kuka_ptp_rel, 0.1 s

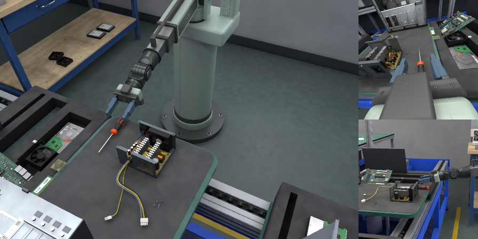R joints -5 82 62 62 -1 -5 1, 877 79 90, 97 9 -22, 9 -100 0, 60. Camera 1458 640 855, -62 -32 -72, -46 89 -1

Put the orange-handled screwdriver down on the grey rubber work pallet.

PTP_REL {A1 -0.01, A2 3.02, A3 3.1, A4 3.1, A5 0.21, A6 -7.79, A7 -0.11}
